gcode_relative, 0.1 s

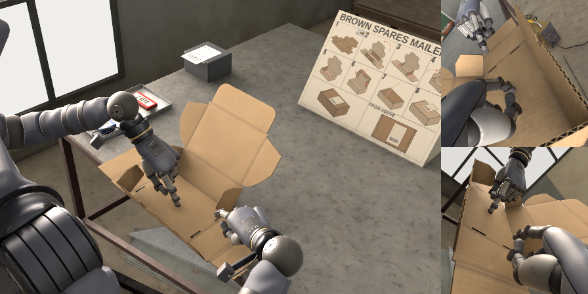R 473 -174 741, 24 38 -89, 25 86 44, 0, tips 32 78 94, 29 110 122, 5 40 64, -10 38 58, -22 38 54. L 462 63 733, 10 -1 -99, -10 99 -2, 0, tips 32 -78 95, 29 -110 121, 6 -40 64, -10 -37 59, -22 -38 54. Base. Camera -80 -682 1565, 56 56 -61, 72 -70 1

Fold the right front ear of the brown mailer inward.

T1 G91 G1 X-13.0 Y-15.4 Z-0.6 A-0.2 B-0.2 C-0.3 S0.0
T2 M100 (index) -0.3 1.1 0.4
